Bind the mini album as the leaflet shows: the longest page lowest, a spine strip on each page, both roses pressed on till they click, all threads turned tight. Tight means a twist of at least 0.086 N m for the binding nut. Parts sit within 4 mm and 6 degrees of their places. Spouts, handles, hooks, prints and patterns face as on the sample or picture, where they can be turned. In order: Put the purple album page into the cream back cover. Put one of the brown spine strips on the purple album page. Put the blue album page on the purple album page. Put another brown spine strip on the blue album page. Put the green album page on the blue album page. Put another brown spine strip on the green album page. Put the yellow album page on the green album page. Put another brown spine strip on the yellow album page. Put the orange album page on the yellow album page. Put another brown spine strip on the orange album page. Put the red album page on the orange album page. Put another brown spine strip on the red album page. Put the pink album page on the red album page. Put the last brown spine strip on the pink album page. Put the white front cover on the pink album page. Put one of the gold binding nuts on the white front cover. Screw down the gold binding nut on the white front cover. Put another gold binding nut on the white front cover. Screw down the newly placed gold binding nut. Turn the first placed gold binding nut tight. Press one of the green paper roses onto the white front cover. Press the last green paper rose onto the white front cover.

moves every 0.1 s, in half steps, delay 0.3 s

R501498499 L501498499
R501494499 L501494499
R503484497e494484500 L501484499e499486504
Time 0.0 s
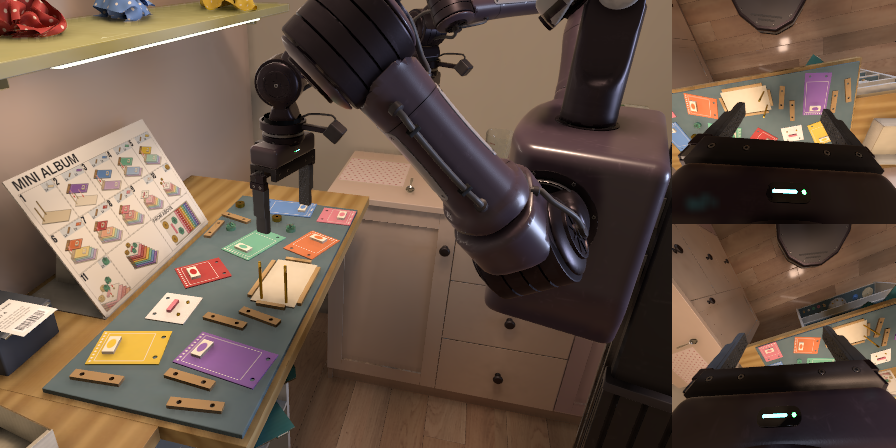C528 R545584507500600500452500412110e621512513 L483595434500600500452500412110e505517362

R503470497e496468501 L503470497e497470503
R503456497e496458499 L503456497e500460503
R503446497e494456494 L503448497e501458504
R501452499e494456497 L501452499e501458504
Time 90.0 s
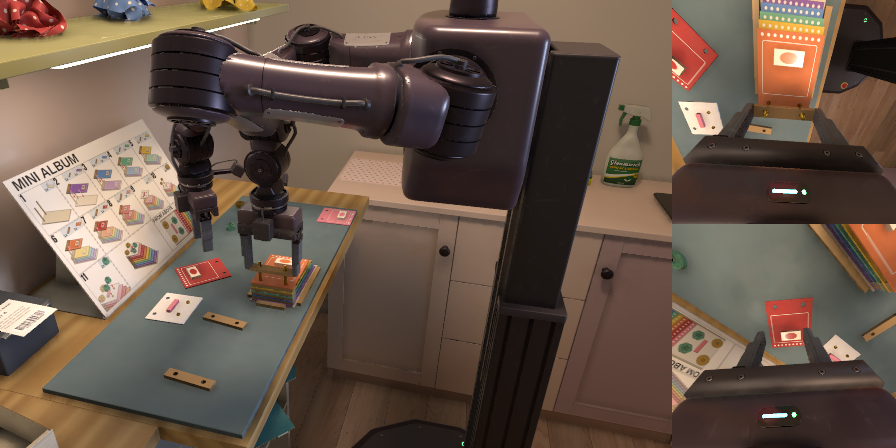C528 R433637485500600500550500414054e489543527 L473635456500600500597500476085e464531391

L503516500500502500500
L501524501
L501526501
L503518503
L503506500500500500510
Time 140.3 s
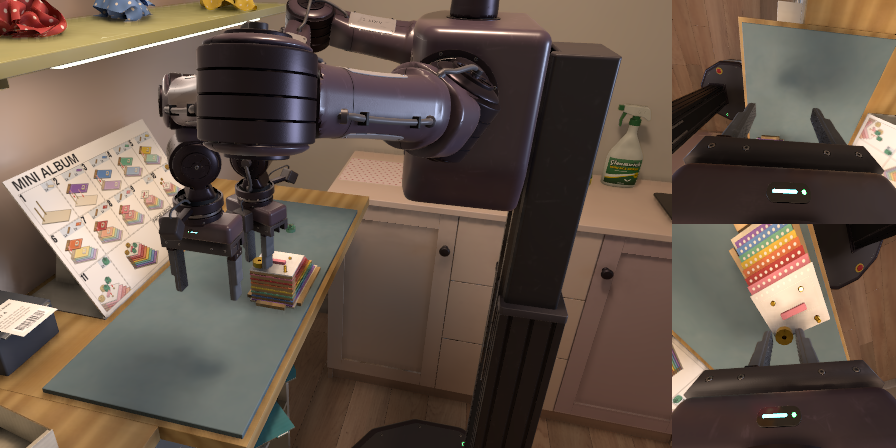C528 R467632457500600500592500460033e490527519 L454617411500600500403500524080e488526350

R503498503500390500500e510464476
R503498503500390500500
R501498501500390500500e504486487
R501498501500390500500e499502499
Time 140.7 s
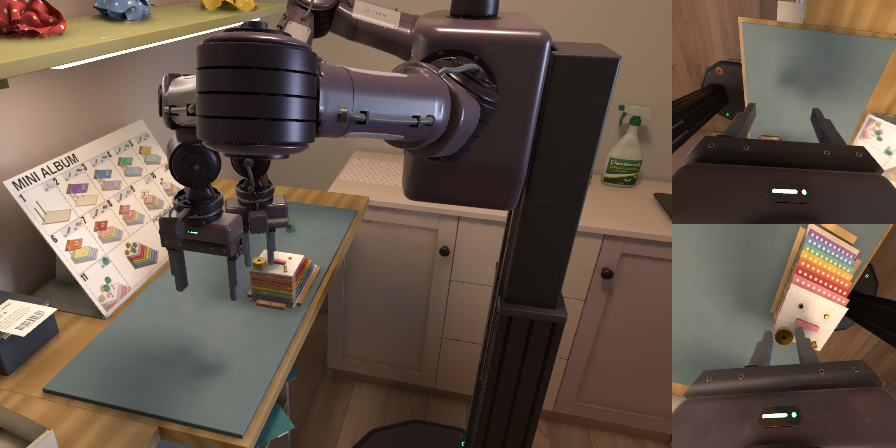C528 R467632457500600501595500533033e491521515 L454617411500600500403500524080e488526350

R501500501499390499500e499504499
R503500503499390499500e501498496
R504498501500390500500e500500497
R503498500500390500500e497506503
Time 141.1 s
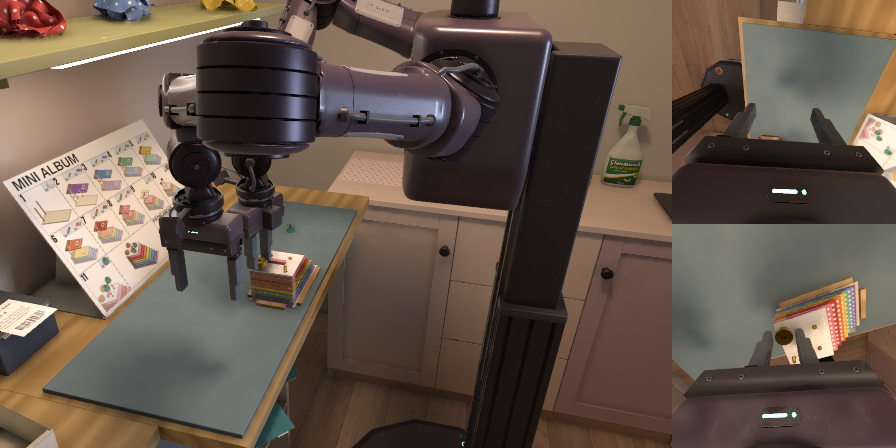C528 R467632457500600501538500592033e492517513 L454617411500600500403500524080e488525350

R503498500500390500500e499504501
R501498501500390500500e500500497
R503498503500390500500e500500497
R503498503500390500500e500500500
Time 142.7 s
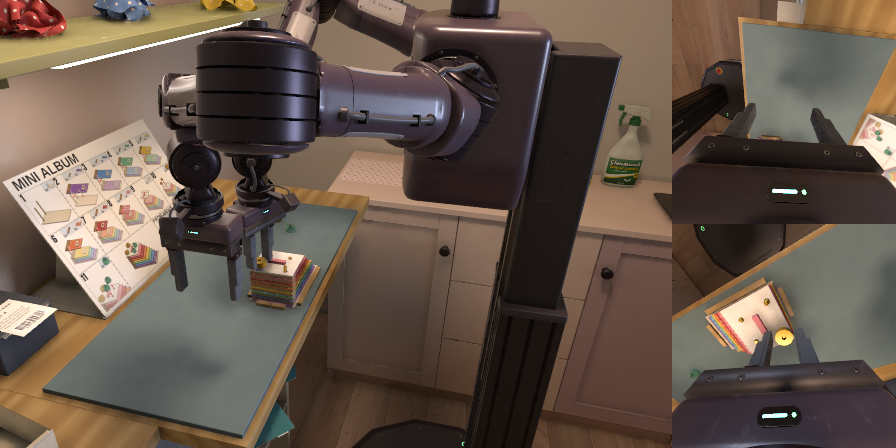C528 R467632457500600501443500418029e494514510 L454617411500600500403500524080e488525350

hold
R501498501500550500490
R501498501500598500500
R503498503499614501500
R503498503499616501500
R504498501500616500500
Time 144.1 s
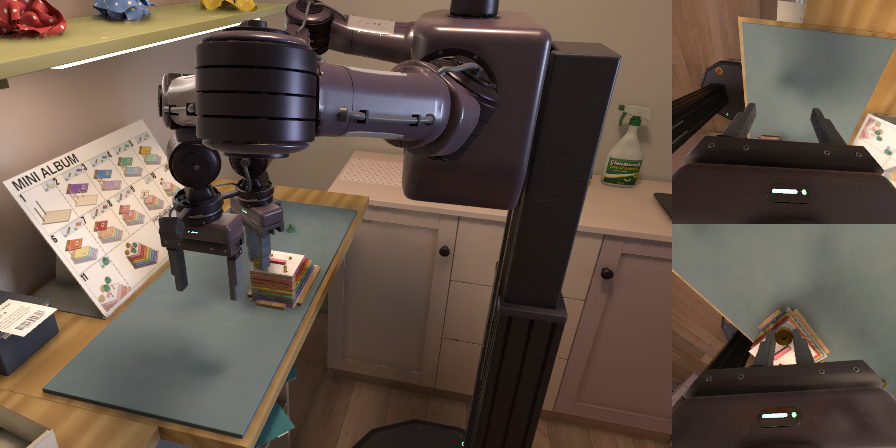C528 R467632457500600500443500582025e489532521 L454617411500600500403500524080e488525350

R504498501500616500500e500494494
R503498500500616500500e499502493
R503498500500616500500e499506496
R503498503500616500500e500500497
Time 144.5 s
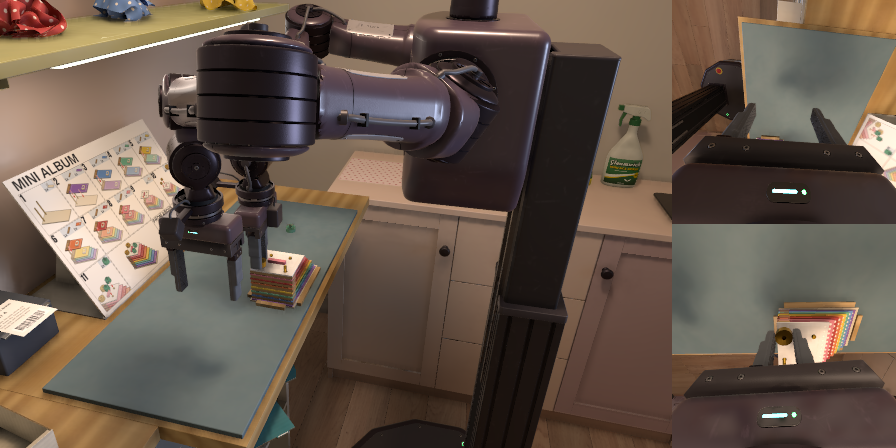C528 R467632457500600500538500592025e489533522 L454617411500600500403500524080e488526349

R503498503500616500500e500500497
R503498503500616500500e500498497
R501498501500616500500e499506496
R501498501500616500500e499504496
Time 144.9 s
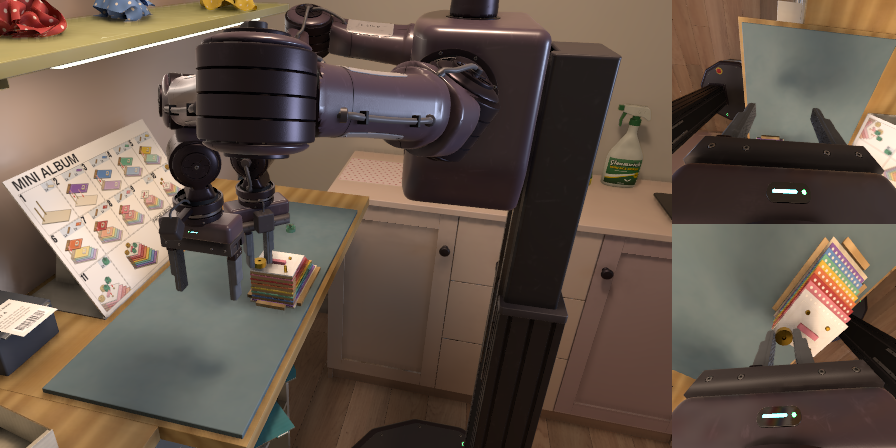C528 R467632457500600500596500529025e489534522 L454617411500600500403500524080e488526349

R501498501500616500500e500500497
R501498501500616500500e500500497
R503498503500608500510
R503498503500568500508
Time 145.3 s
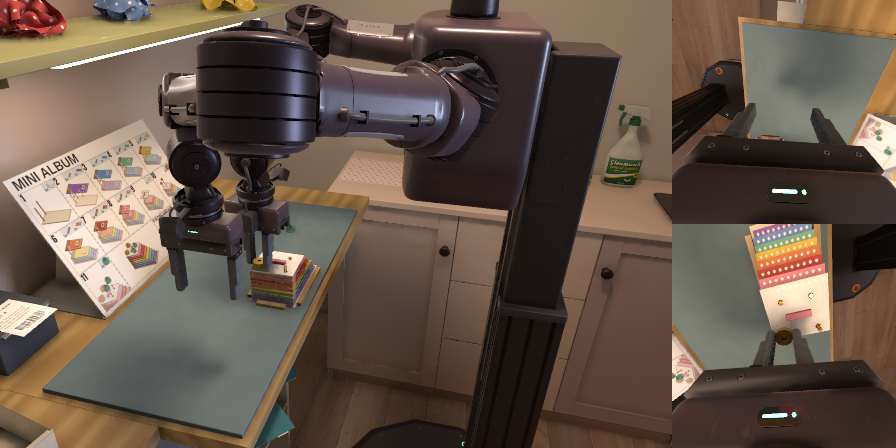C528 R467632457500600500583500444025e489534521 L454617411500600500403500524080e488526350

hold
hold
hold
hold
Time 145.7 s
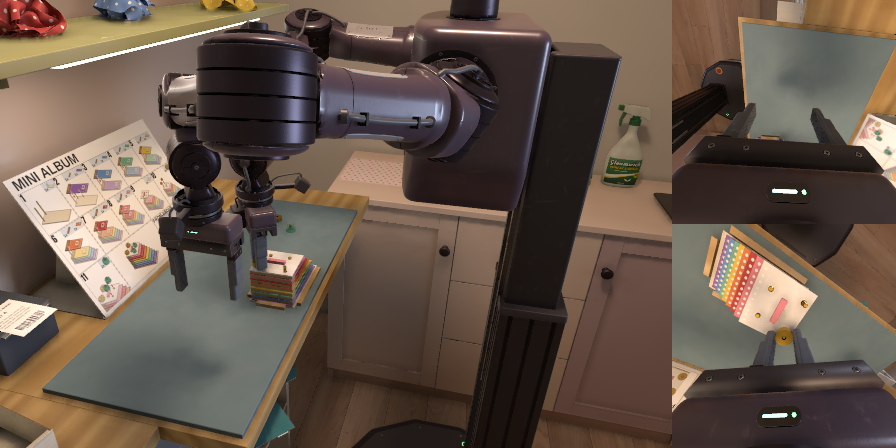C528 R467632457500600500533500406027e489536522 L454617411500600500403500524080e488526349

R503500500500492500500
R503500500500454500500e500484492
R503498500499412501500
R501498501500392500500
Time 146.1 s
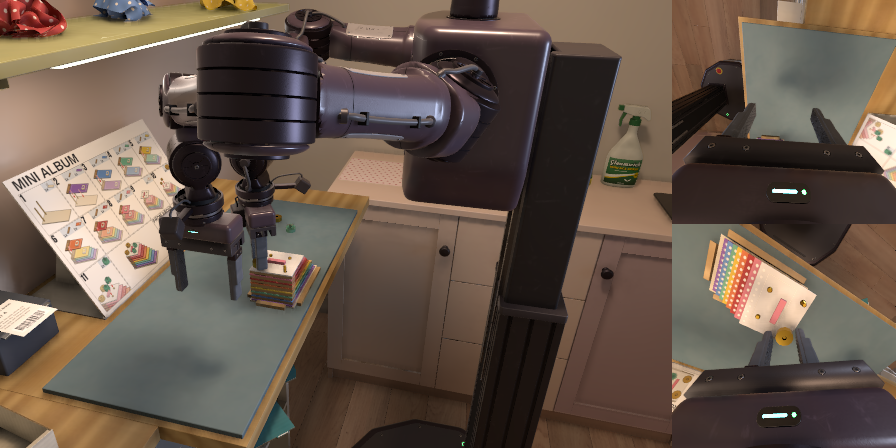C528 R467632457500600500533500406033e489536522 L454617411500600500403500524080e488526350

R503498503500390500500e503468480
R503498503500390500500
R503498503500390500500e506464480
R501498501500390500500
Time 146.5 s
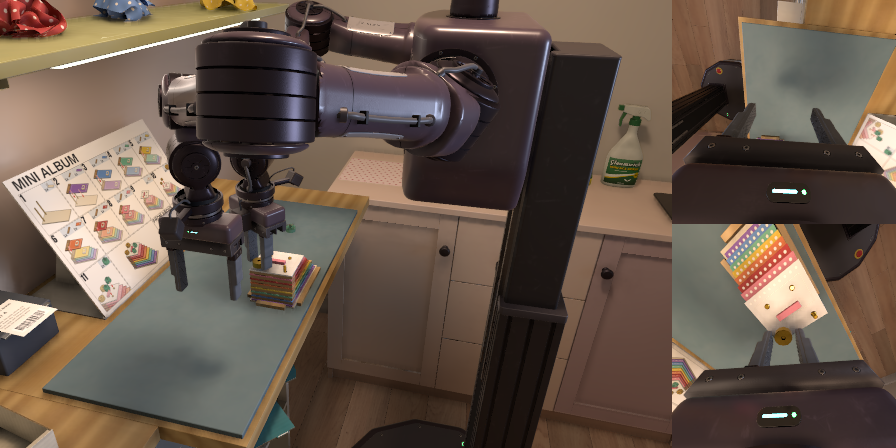C528 R467632457500600500579500438033e489532521 L454617411500600500403500524080e488526350

R503498500500390500500
R504498501500390500500e508468477
R503498503500390500500
R503498503500390500500e506482486
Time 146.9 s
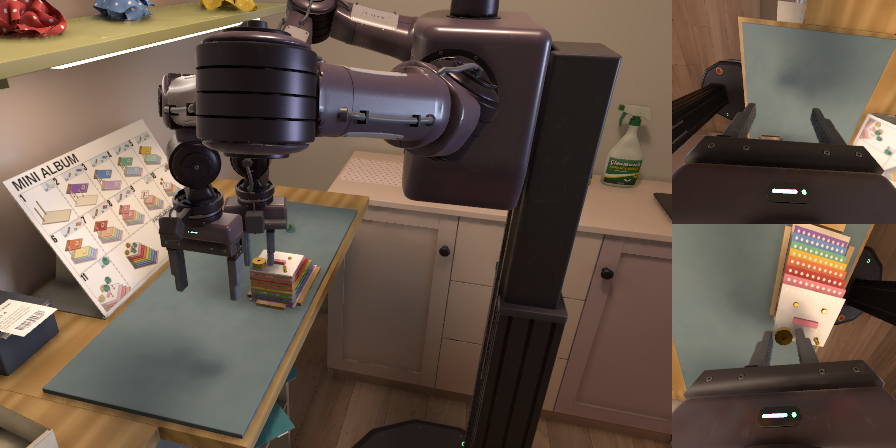C528 R467632457500600501596500528033e491522516 L454617411500600500403500524080e488526350

R501498501499390499500e501496496
R501498501499390499500e499504499
R501498501500390500500e500500497
R503500500499390501500e499504499
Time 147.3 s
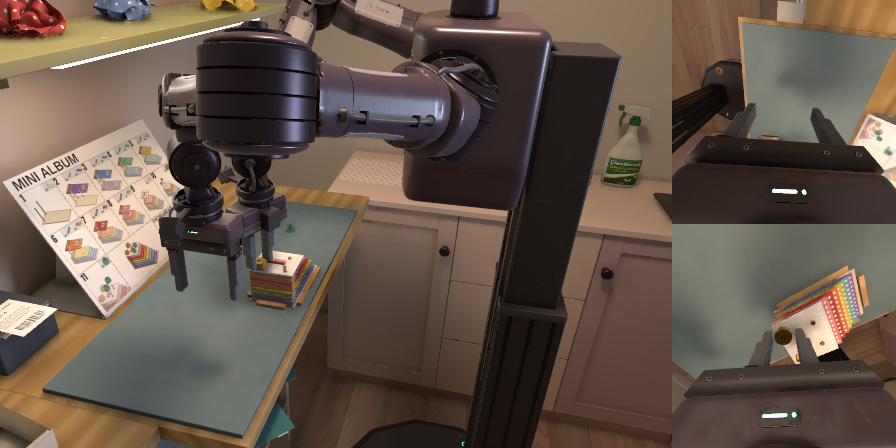C528 R467632457500600501552499585033e492517513 L454617411500600500403500524080e488526350

R504500501500390500500e499504499
R503498503500390500500e500500497
R501498501500390500500e500500497
R501498501500390500500e499504499
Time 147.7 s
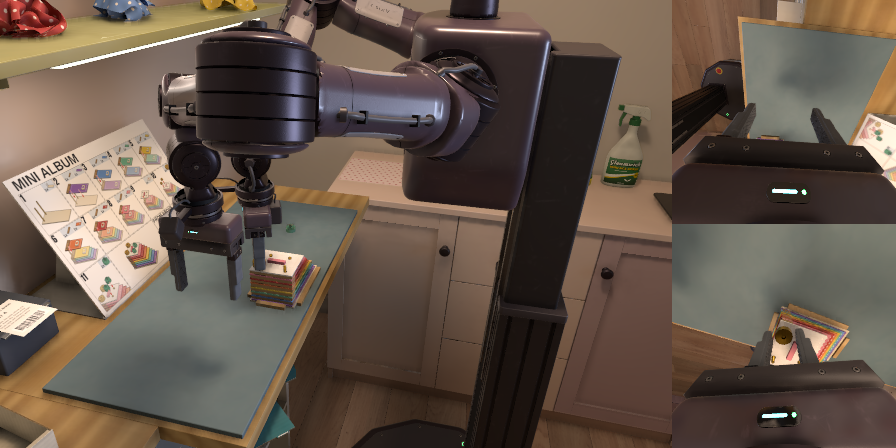C528 R467632457500600500471500596033e492517513 L454617411500600500403500524080e488526350

R503498500500390500500e500500497
R503498503500390500500e500500497
R503498503500390500500e499504499
R501498501500390500500e499504501
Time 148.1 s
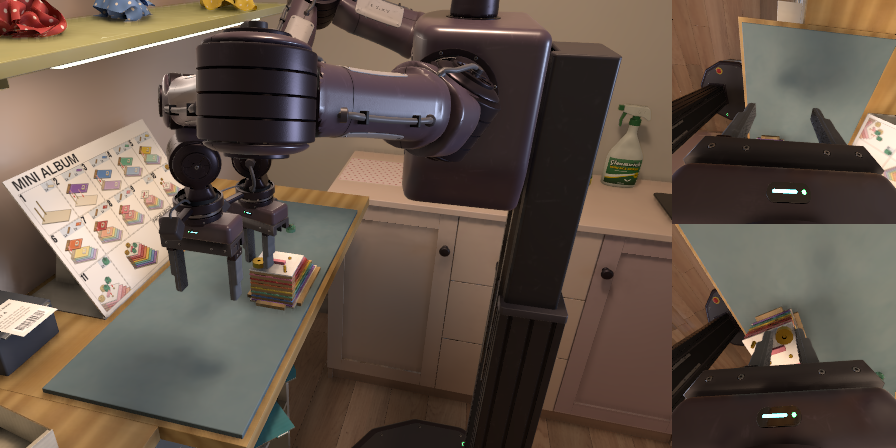C528 R467632457500600501409500542033e493517512 L454617411500600500403500524080e488526350

R503500500499390499500e500500497
R504500501500390500500e500500494
R503498503500398500486
R501498501500436500500
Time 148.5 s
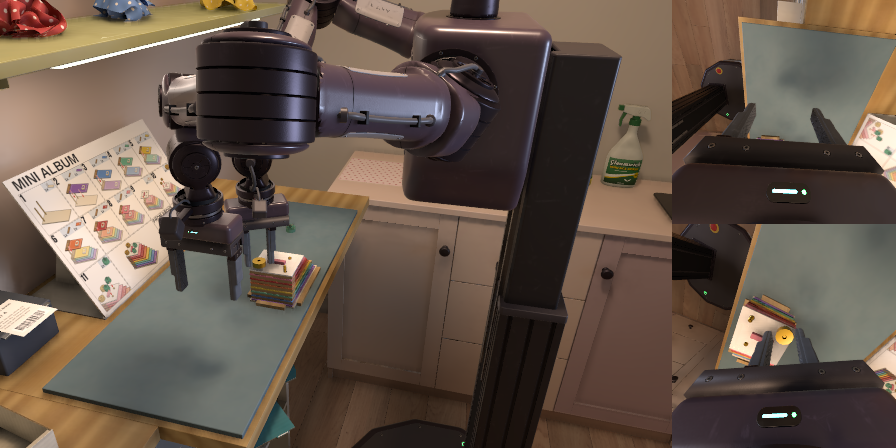C528 R467631457499600500409500460033e493517513 L454617411500600500403500524080e488526350

R503498500500478500500
hold
hold
hold
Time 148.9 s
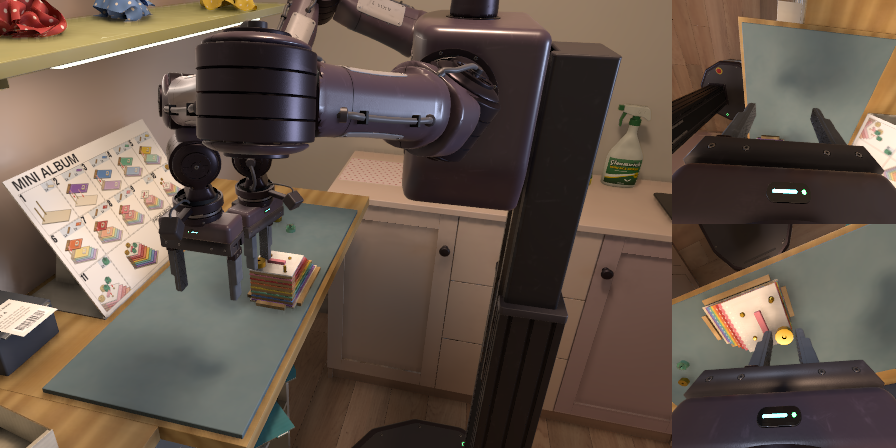C528 R467632457500600500456500410033e493514511 L454617411500600500403500524080e488526350

hold
hold
R503498503500546500490
R503498503500594500500
R503498503500610500500
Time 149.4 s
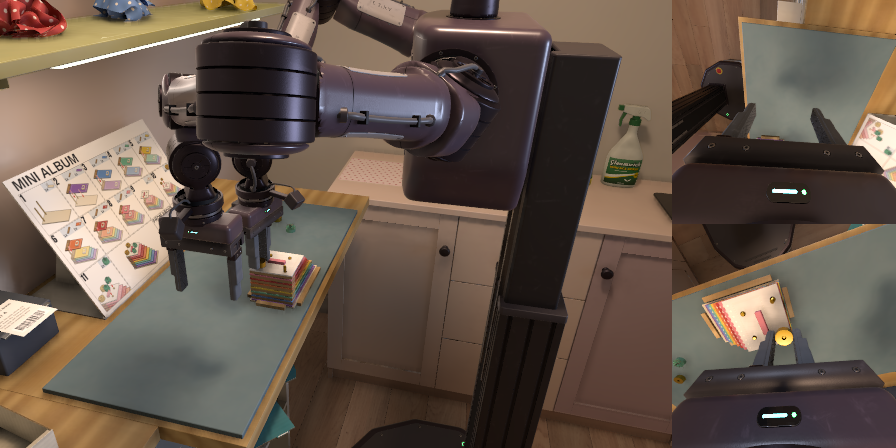C528 R467632457500600500457500410025e493514511 L454617411500600500403500524080e488526350

R501498501500610500500
R503498500500610500500
R504498501500610500500
R504498501500610500500
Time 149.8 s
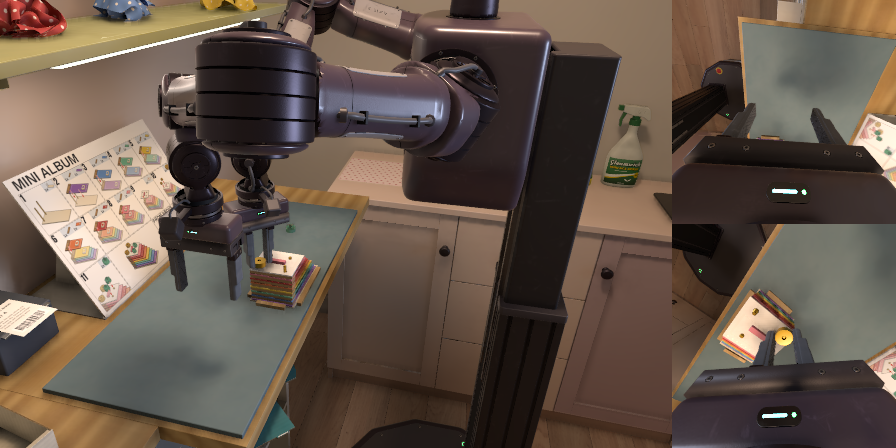C528 R467632457500600500410500456025e492520515 L454617411500600500403500524080e488526350

R503498503500610500500
R503498503500610500500
R504498501501610501500
R504498501501610501500e499512501
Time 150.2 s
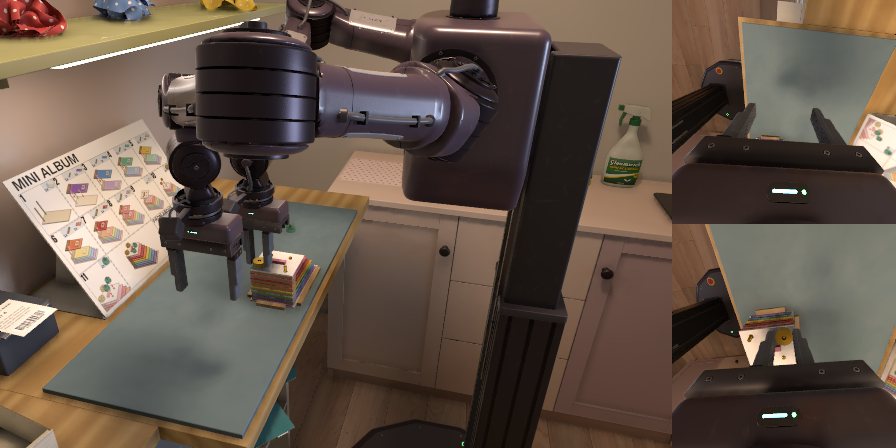C528 R467632457500600500412500548025e490530520 L454617411500600500403500524080e488526349

R504500501499610501500e500504500
R503500500500610500500e500498497
R503500500500610500500e499504496
R504498501500610500500e499504496
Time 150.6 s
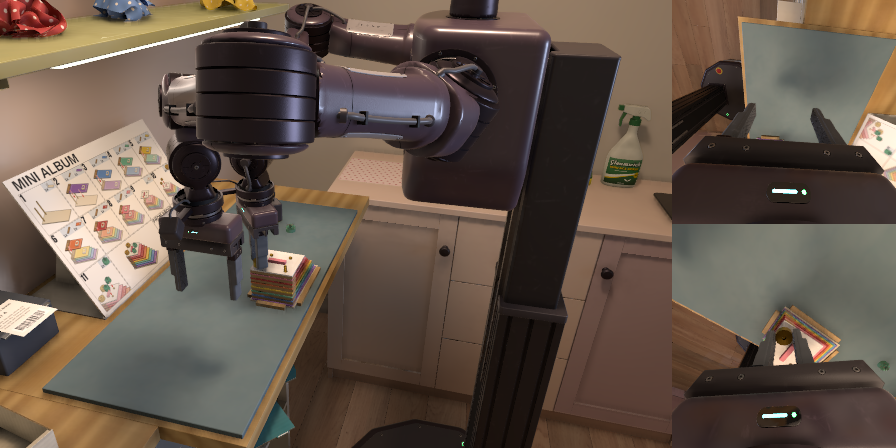C528 R467632457500600500477500597025e489534522 L454617411500600500403500524080e488526349

R504498501500610500500e500496494
R504498501500610500500e500500494
R504498501500610500500e500498494
R504498501500612500500
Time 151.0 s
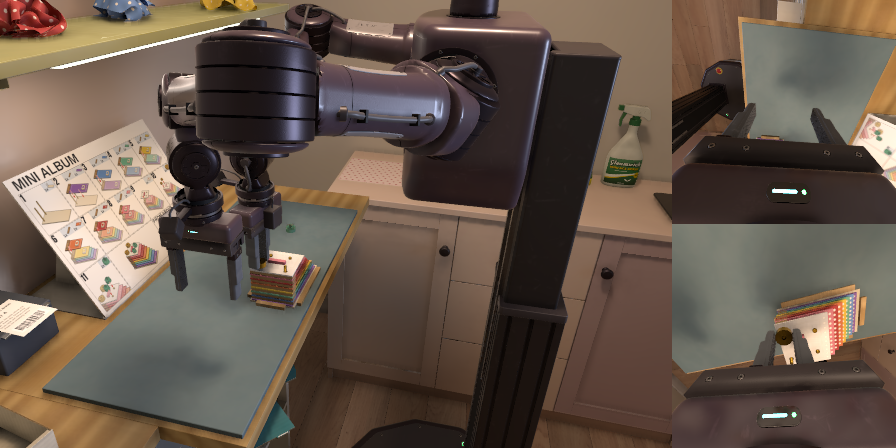C528 R467632457500600500549500587025e489534522 L454617411500600500403500524080e488525350

R503498500500612500500e499506496
R501498501500610500500e499502493
R501498501500610500500e500496494
R501498501500610500500e500498497
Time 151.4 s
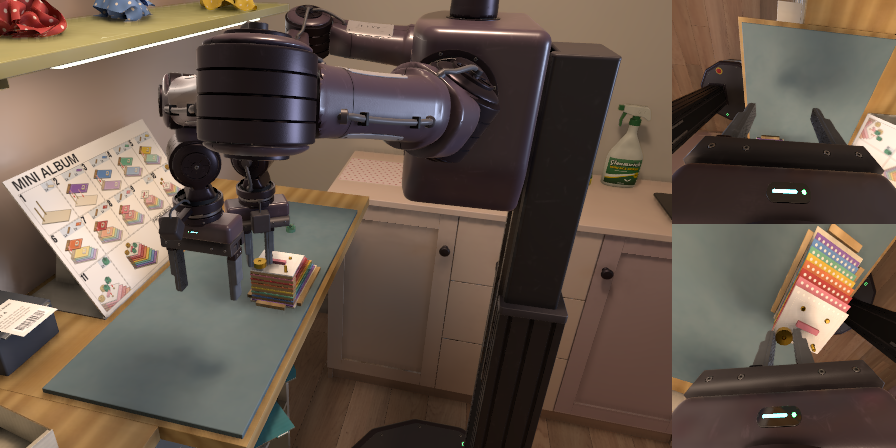C528 R467632457500600500599500511025e489534522 L454617411500600500403500524080e488526349

R501498501500610500500e500500497
R501498501500612500500e499506499
R501498501500604500510e499506499
R501498501499564501508
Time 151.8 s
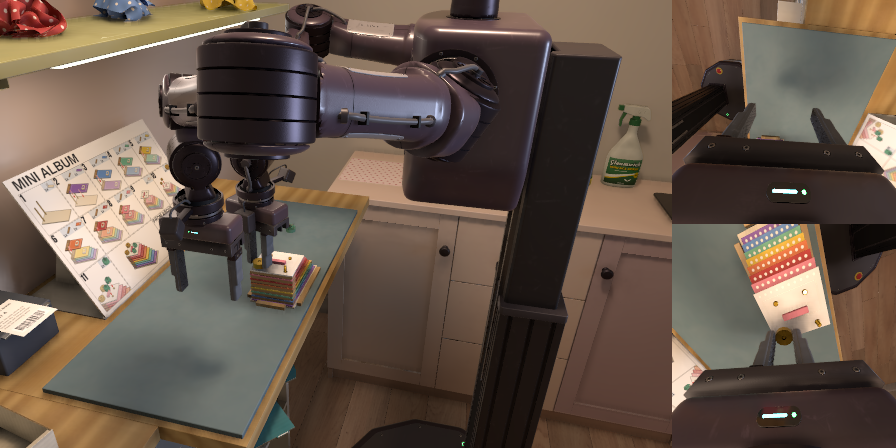C528 R467632457500600500581500441025e489534522 L454617411500600500403500524080e488526350

hold
R503498503500502500500
R503498503500500500500
hold
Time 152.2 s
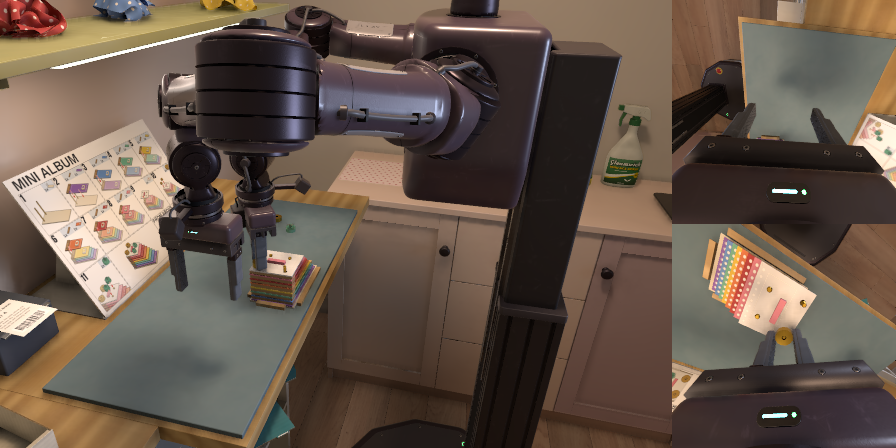C528 R467632457500600500533500406026e489535522 L454617411500600500403500524080e488525350

R503500500500492500500
R503500500500452500500e501482490
R503498500500412500500
R503496503500394500500
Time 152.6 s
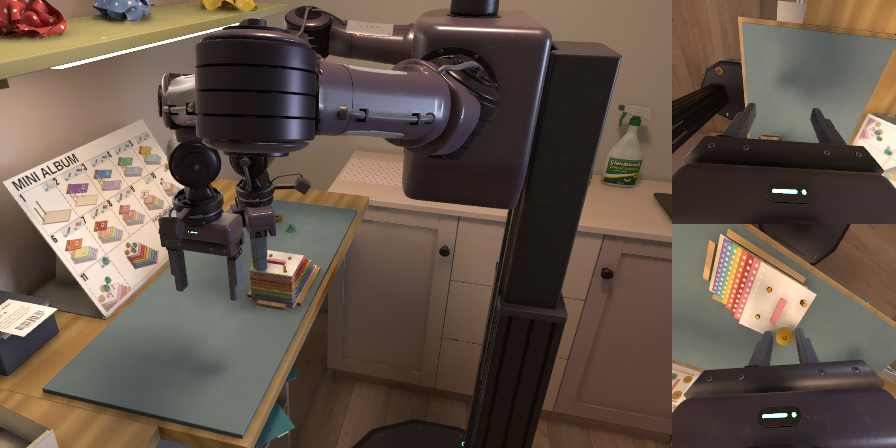C528 R467632457500600500535500406033e489535522 L454617411500600500403500524080e488525350

R503498503500390500500e504466484
R504500501500388500500
R504498501500390500500
R501498501500390500500e507466479
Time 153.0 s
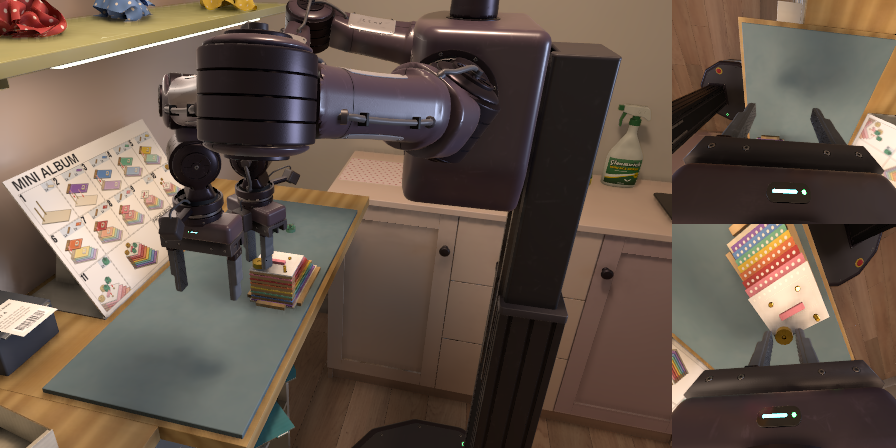C528 R467632457500600500584500446033e490530520 L454617411500600500403500524080e488526349

R501498501500390500500
R503498503500390500500
R503498503500390500500e506480483
R503498503500390500500e503492492
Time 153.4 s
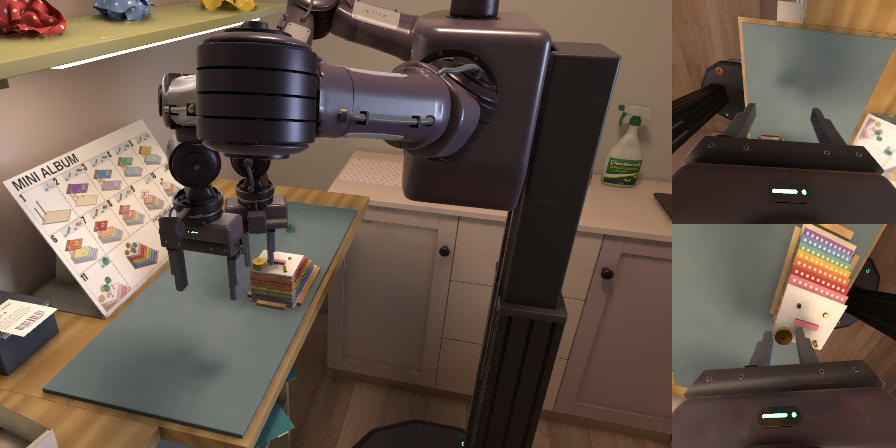C528 R467632457500600500593500538033e491520515 L454617411500600500403500524080e488526350

R504498501500390500500e501498493
R501500501500390500500e500502497
R501498501500390500500e497506503
R503498500500390500500e497506503
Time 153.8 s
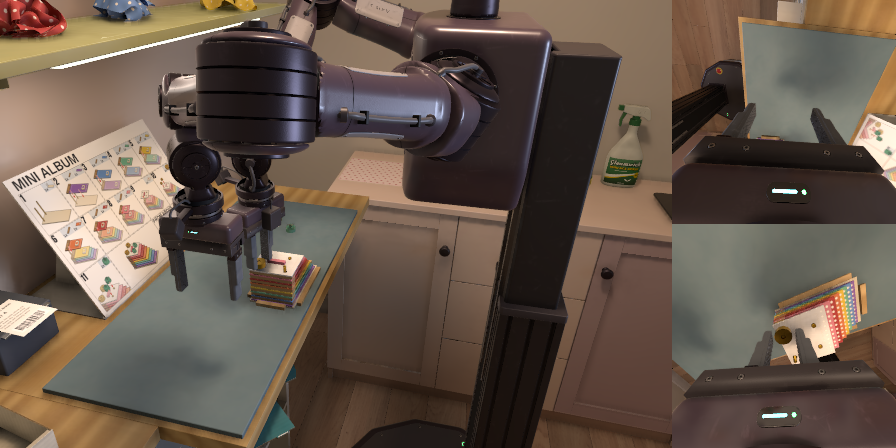C528 R467632457500600501533499594033e493517512 L454617411500600500403500524080e488526350

R503498500500390500500e500500497
R503500503500390500500e500500497
R503498503500390500500e499502499
R501498501499390499500e500500497
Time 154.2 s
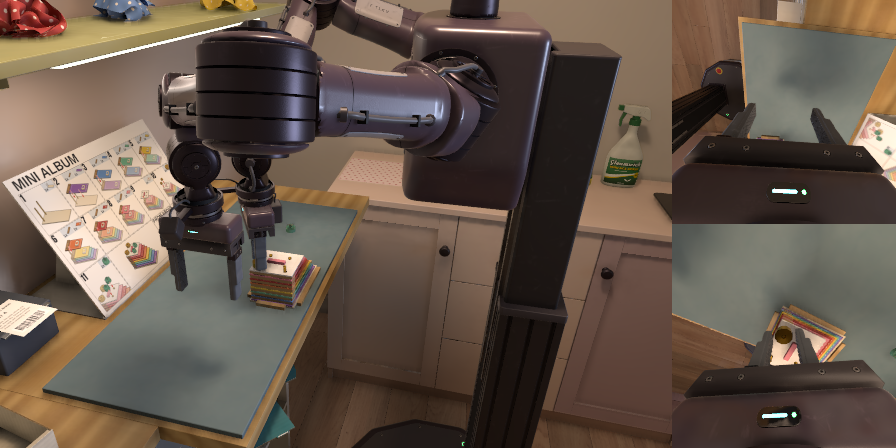C528 R467632457500600501461499592033e492517513 L454617411500600500403500524080e488525350

R503498500499390499500e500502494
R503498503500390500500e499506499
R503498503500390500500e497506500
R503500500500388500500e500500494
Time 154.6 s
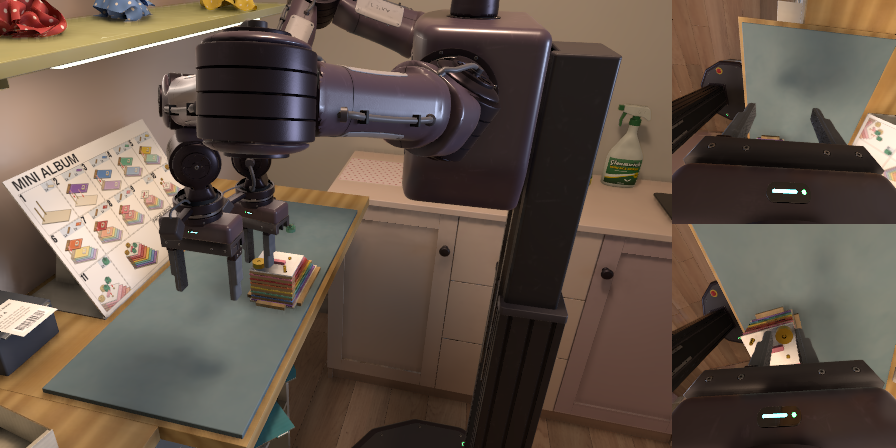C528 R467632457500600500402500522033e493517512 L454617411500600500403500524080e488526350

R503500500500388500500e500500494
R503498503500390500500
R501496501500398500486
R503498500500436500500
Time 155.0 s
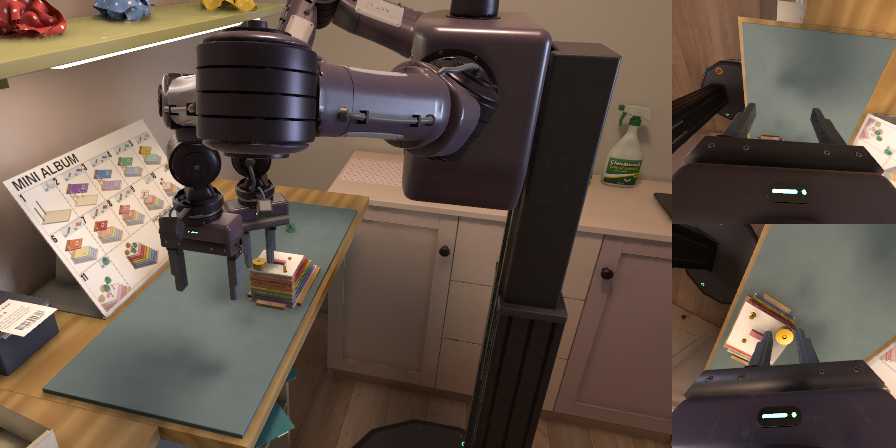C528 R467632457500600500413500450033e493517512 L454617411500600500403500524080e488526350

hold
hold
hold
hold
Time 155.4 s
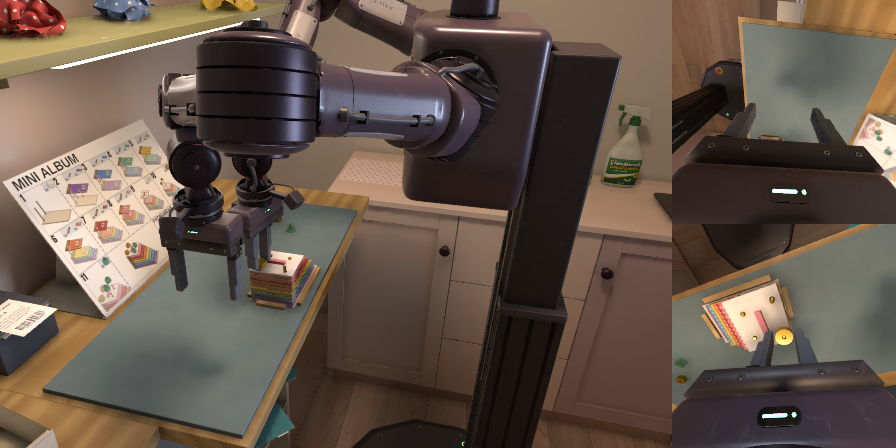C528 R467632457500600500457500410026e494513509 L454617411500600500403500524080e488526350

R503498503500500500500
R503498503500500500490
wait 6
R503498503500546500500
R503498503500594500500
R503500503500608500500
R503498500500610500500
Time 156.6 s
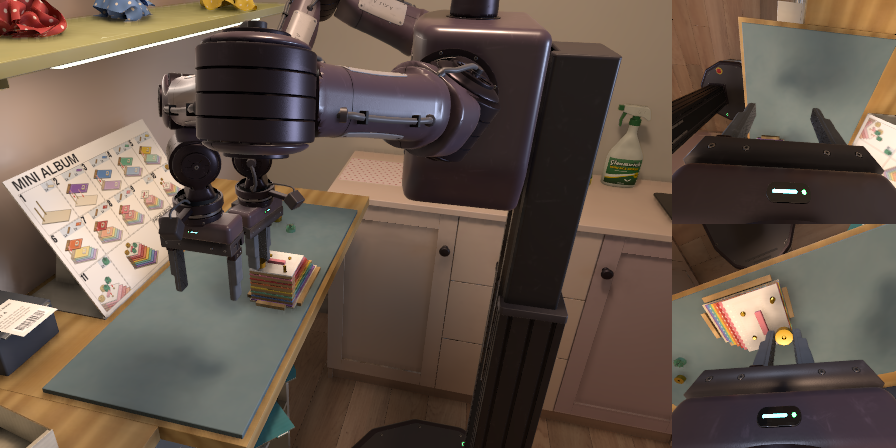C528 R467632457500600500452500412025e494514510 L454617411500600500403500524080e488525350

R503498500500610500500
R504500501499610501500
R504500501499610501500
R504500501500610500500
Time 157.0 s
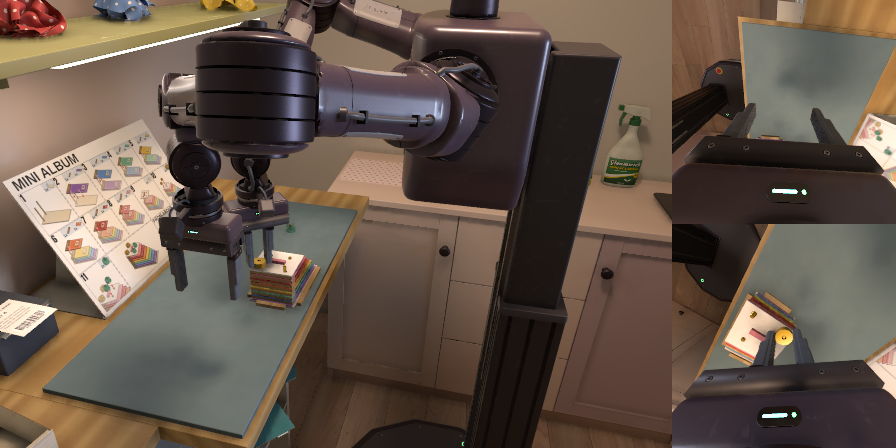C528 R467632457500600501406500466025e491520515 L454617411500600500403500524080e488525350

R504500501500608500500
R504500501500608500500
R504500501500610500500
R504500501500610500500e499512499
